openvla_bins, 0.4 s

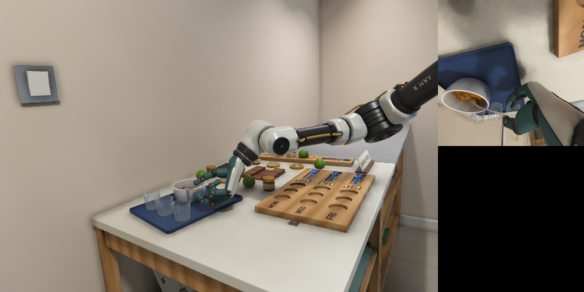R -52 117 746, -97 22 10, 21 97 -12, 20, tips 15 29 125, 24 64 125, 7 65 125, -10 40 66, -22 39 60. Base. Camera 316, -7 -98 -18

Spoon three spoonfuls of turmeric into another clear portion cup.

112 129 130 117 112 131 54 128 128 128 128 128 128 128 128 128 128 128 128 128 128 128 128 128 128
